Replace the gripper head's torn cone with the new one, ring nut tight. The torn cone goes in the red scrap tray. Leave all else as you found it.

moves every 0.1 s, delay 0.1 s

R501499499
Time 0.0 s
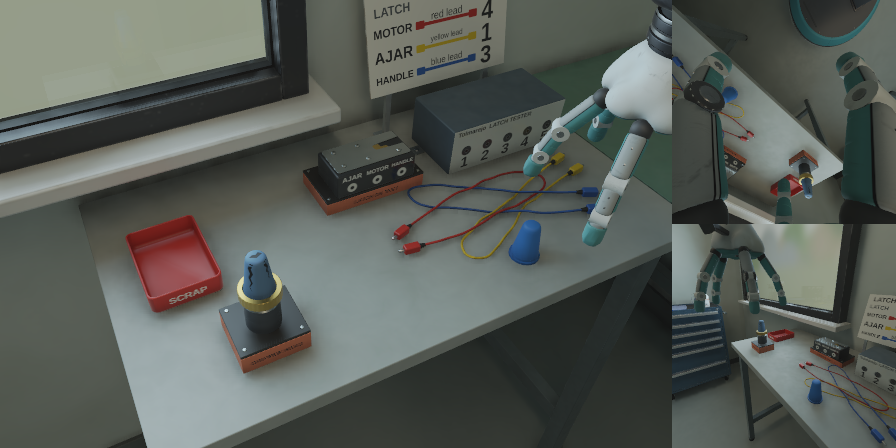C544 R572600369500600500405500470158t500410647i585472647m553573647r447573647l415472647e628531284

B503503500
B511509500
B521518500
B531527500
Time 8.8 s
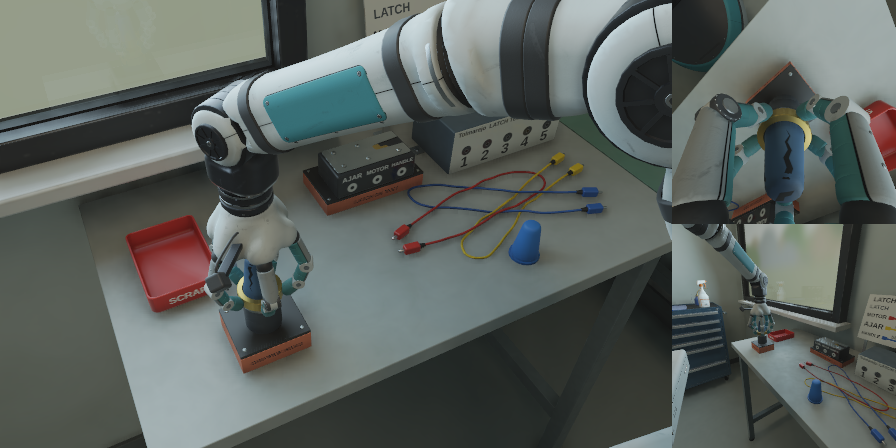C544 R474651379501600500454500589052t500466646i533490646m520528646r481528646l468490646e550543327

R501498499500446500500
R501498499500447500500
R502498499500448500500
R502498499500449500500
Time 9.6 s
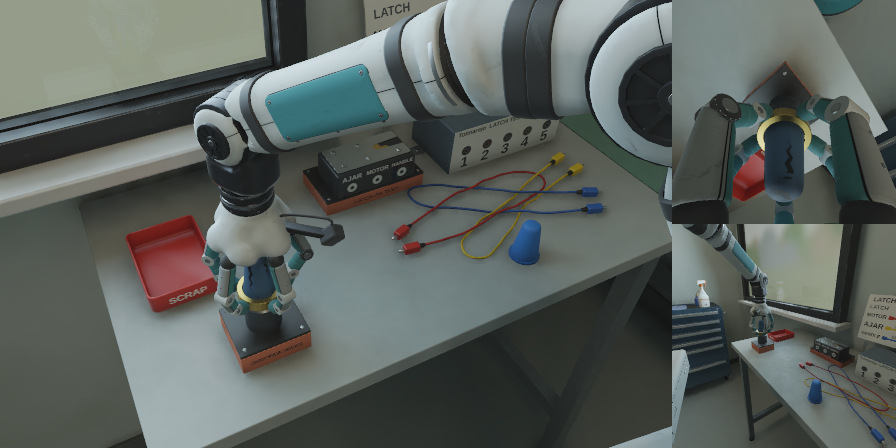C544 R474651379500600500411500454052t500466646i533490646m519528646r480528646l468490646e551543327

R502498499500449500500
R502498499500449500500
R502498499500449500500
R502498499500449500500
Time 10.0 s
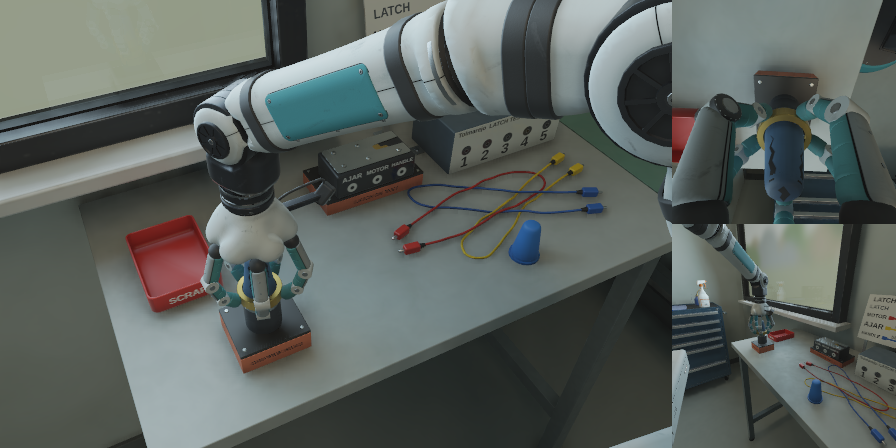C544 R474651379499600500467500405052t500466646i533490646m520528646r480527646l468490646e551543327

R502498499500449500500
R502498499501459500500
R502498499501478500500
hold
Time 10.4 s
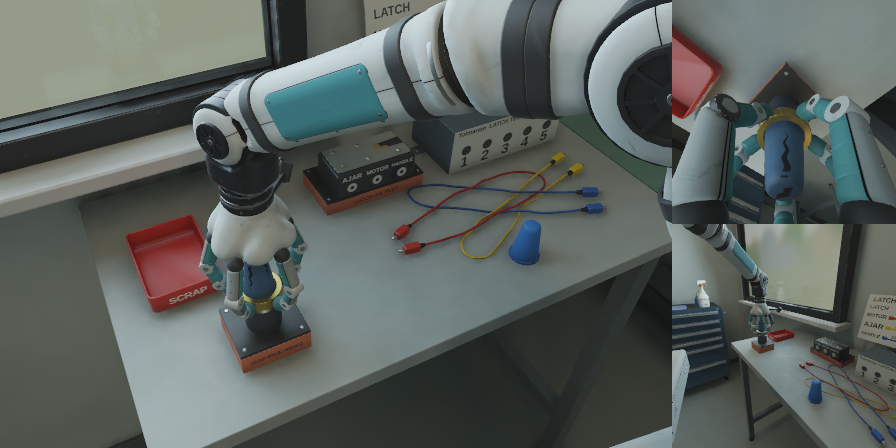C544 R474651379500600500531500405052t500466646i533490646m520528646r481527646l468490646e550543327

hold
Rt500521490i470509484m483473483r518474484l529510484
R502498499500502500500t500508497i488504496m493489496r507489496l512504496
Rt500499500i500500501m500500501r500500501l500500501
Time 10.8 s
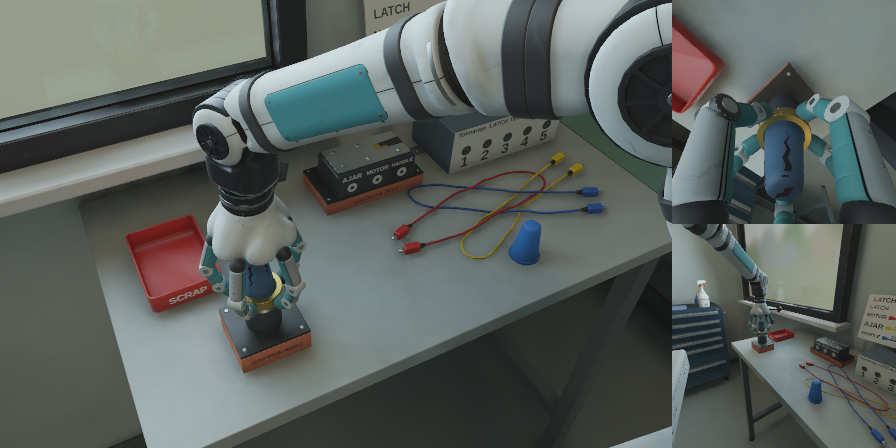C544 R474651379500600500533500406052t500466646i533489646m520528646r480527646l468490646e550543327

R502498500500502500500i500501500m500501500r500501500l500499500
R502499500500502500500i500501499r500501499l500500499
R502499500500503500500t500500499i500501499m500500499r500500499l500500499
R501499499500506500500t500498499i502500499m501502499r499501499l499500499
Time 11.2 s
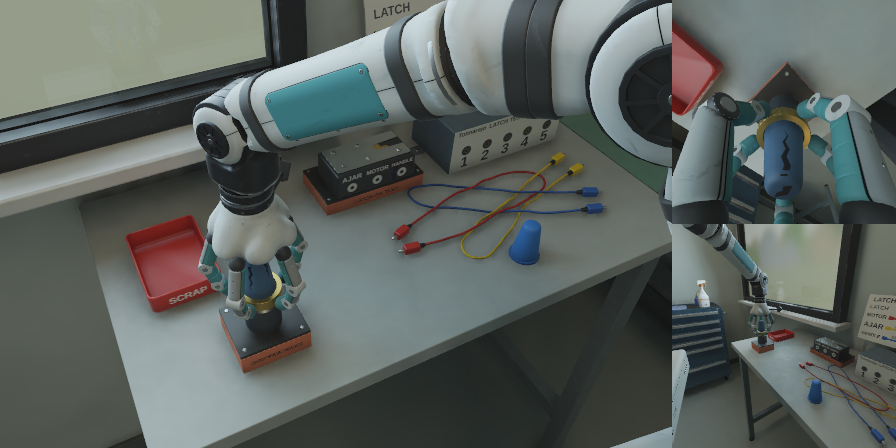C544 R474650379500600500531500405057t500463646i535489647m521529647r479530647l465489647e551543327

R501499499500512500500t500495500i505498500m504505500r497504500l496498500
R501499499500527500500t500494501r496504500l495498500
R501499500500543500500t500497500m502503500r497503500l496498500
R501499500500550500500t500499500r499501500l498499500
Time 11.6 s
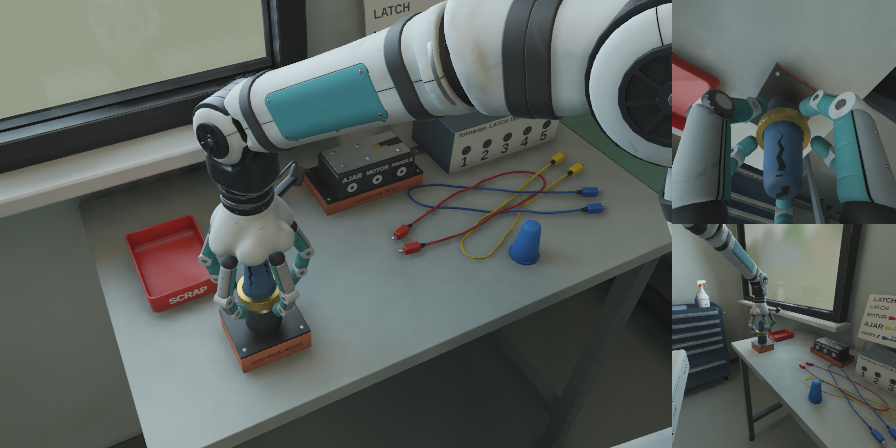C544 R474650379500600500501500400067t500458646i539487646m524533647r476533646l461488646e550543327

R501498499500552500500t500501500
R501498499500552500500
R502499499501551500500
R502499499501551500500
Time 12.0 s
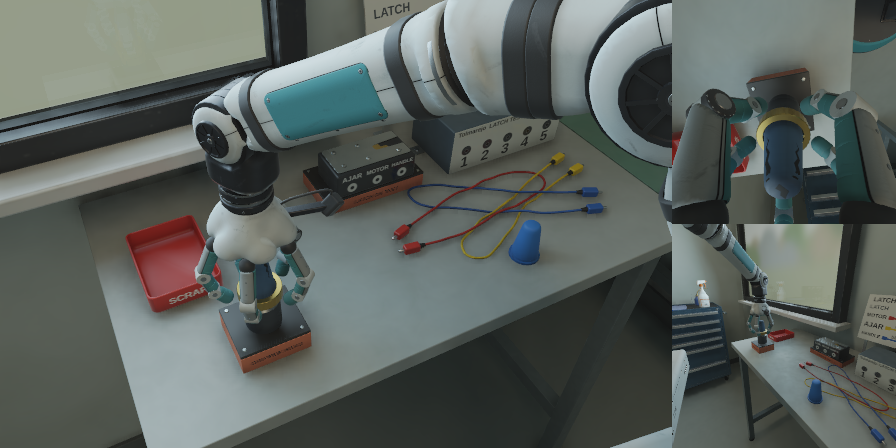C544 R474650379500600500430500428067t500459646i539487646m524534646r476534646l460487646e550543327

R501499499500552501500
R501499500500552501500
R501499500500551500500
R501499499500551500500
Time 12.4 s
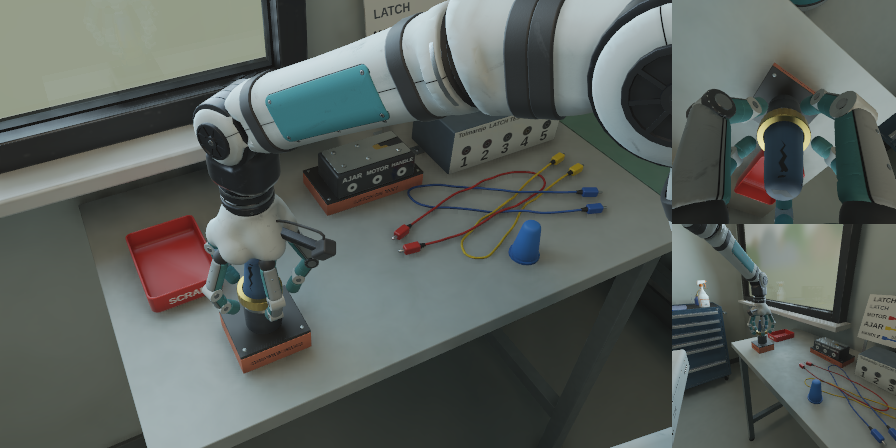C544 R474650379500600501400500497067t500459646i539487646m524534646r476534646l460487646e551542327

R501499499500552500500
R502498499500552500500
R501498500500551500500
R501499500500551501500
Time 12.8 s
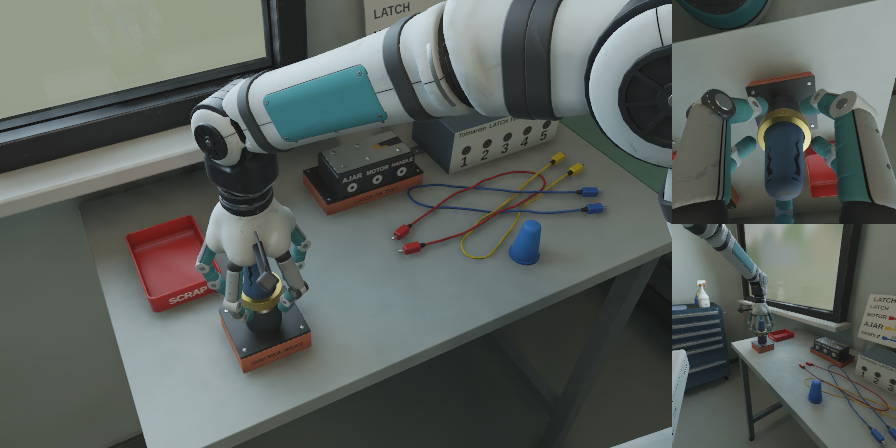C544 R474650379501600500427500568067t500459646i539487646m524534646r476534646l460487646e550543327

R501499499500552501500
R502498499500552500500
R501498499500551500500
R501499500500551500500
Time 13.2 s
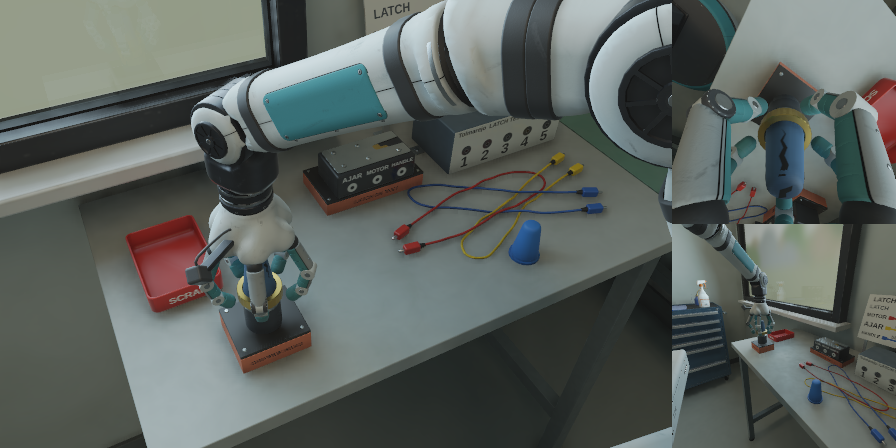C544 R474650379501600500495500600067t500459646i539487646m524534646r476534646l460487646e550543327

R502499499500552500500
R502499499500552500500
R501499499500552500500
R501499500500551501500
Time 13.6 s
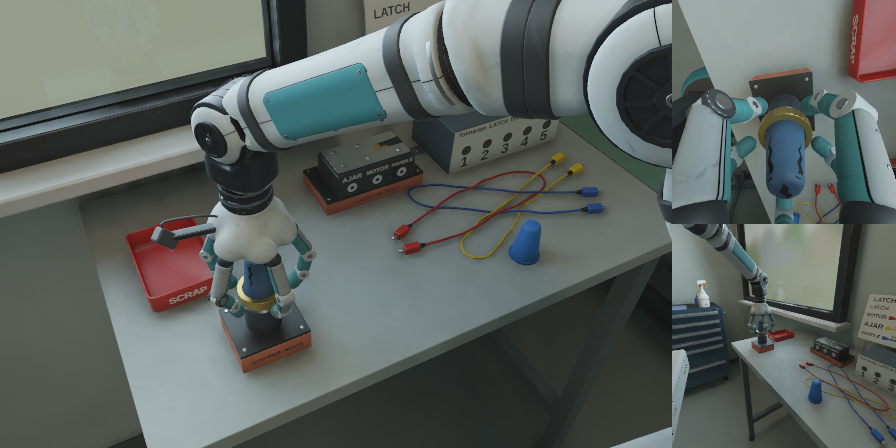C544 R474650379501600499567500574067t500459646i539487646m524534646r476534646l460487646e550543327

R501499500501551500500
R502498499500550500500
R501499499500534500500
R501499499500514500500
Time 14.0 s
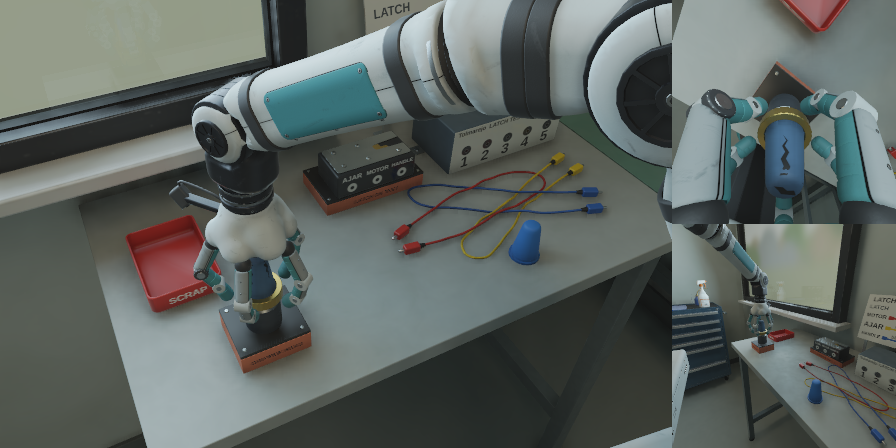C544 R474650379500600499599500510067t500459646i539487646m524534646r476534646l460487646e550543327

R501499499
hold
Ri499500500m500499500l501500500
Rt500504500i496501500m498496500r502497500l504501500
R501499499500499500500t500507500i493502500m496493500r504494500l507502500
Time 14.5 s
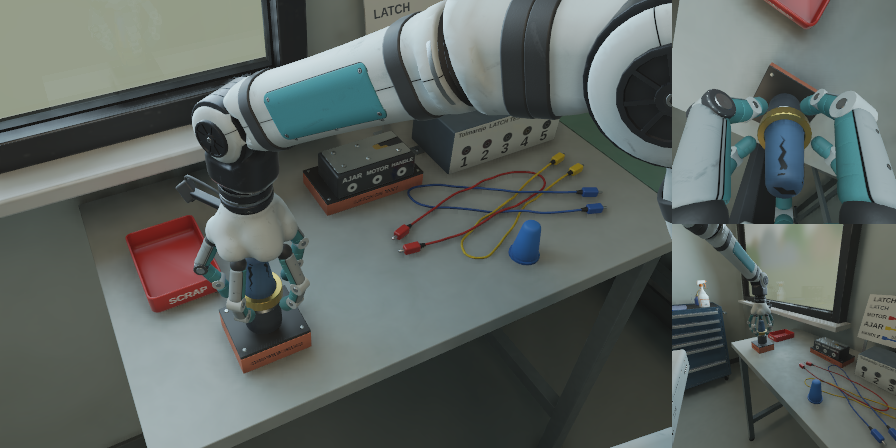C544 R474650379500600499600500505067t500459646i539487646m524534646r476533646l461487646e550543327

R501499499500498500500t500507500m496495500r506492500l509503500
Rt500505499i492503498m495493498r505493498l508503498
R502499499500498501500t500514494i479507491m488483491r512484492l519506492
R502499499500495501500t500523489i467511482m480472482r519474483l530510483
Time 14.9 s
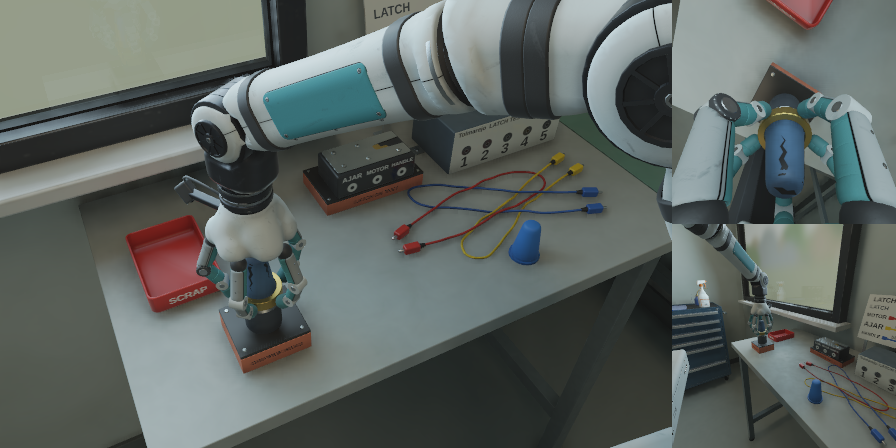C544 R474650379500600499600500507055t500464647i535489647m521529647r479528646l467489646e550543327

R501498499500480500500t500526487i464511479m479470479r521472480l533511480
R501498499501461500500t500525487m480471480
R501498499501450500500l532510481
R501497499500448500500m480470480
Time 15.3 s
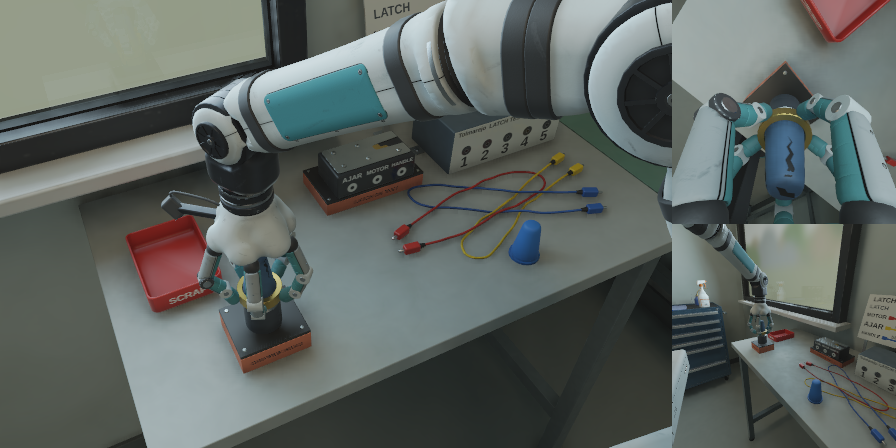C544 R474650379500600500589500545052t500466645i533489646m520528646r480527645l469490645e550543327

R501497500499448500500
R501497499500448500500
R501497499500448500500
R501497499500448500500
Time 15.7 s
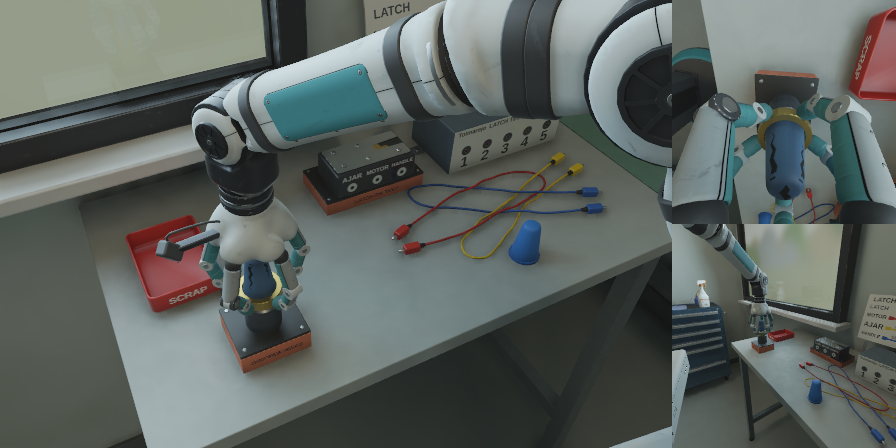C544 R474650379501600500531500595052t500466645i533490646m520528646r480527645l469490645e550543327

R501497499500448500500
R501497499500448500500
R501497499500448500500
R501497498500447500500t500524488m481470480r522474481l532509482
